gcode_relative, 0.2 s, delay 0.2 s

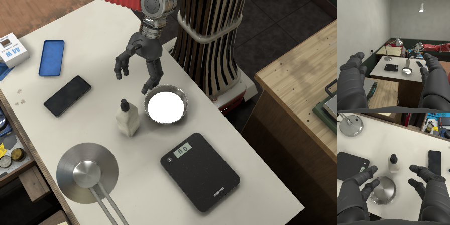R 283 -564 227, 20 -51 -84, -93 -36 0, 71, tips 18 -44 147, 18 43 147, -18 43 147, -18 -43 147. L 452 97 539, 15 -99 -7, -99 -15 0, 126, tips 18 74 147, 18 -74 147, -18 -74 147, -18 74 147. Camera 742 -791 1063, -34 26 -90, 59 81 1

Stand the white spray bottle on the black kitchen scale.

T1 G91 G1 X5.9 Y-15.1 Z-34.3 A0.0 B0.1 C-0.6 S71.2
